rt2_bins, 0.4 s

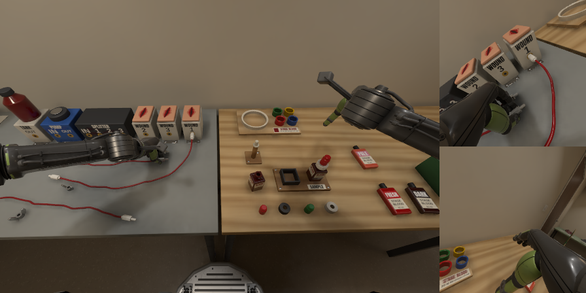R 539 -367 224, 46 -9 -88, 56 -74 36, 96, tips 15 -12 123, 21 106 124, 4 106 125, -13 107 122, -28 104 102. L 507 228 15, 0 -9 -100, -100 1 0, 8, tips 16 -37 123, 18 -61 125, 4 -59 124, -13 -55 122, -28 -57 109. Base. Head 0 50. Camera 100 0 576, 64 0 -77, 0 -100 0

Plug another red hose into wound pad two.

0 128 128 128 128 128 128 0 128 128 128 128 128 128 128 128 128 128 128 128 128 128 128 128 128 143 128 128 128 255 128 128 128 128 128 128 128 128 128 128 128 128 128 128 128 128 128 128 128 128
